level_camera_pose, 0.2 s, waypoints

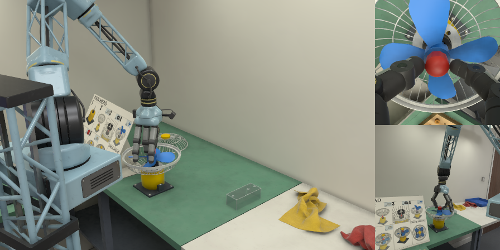R -153 631 1445, 0 100 0, -22 0 -97, 32, tips 0 -29 175, 30 94 177, 0 26 178, -30 95 176. Base. Camera 807, -1 35 94, 100 2 0
R462658611500600500478500403032t500500500i500500500m500500500r500500500 B500500500

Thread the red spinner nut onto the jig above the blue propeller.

R462658611500600500517500401044t500494500i500520489m500506500r500517491 B501500500
